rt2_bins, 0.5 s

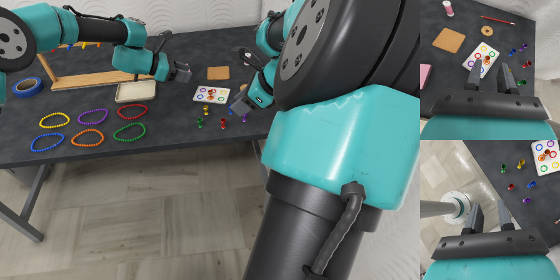R 681 -65 977, -1 65 -76, 100 3 1, 30. L 832 171 928, 50 -71 -49, -82 -57 -1, 32. Camera 168 -217 1431, 61 29 -74, 37 -93 -6

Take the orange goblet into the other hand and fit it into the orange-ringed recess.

0 128 128 128 128 128 128 174 126 130 131 128 128 129 168
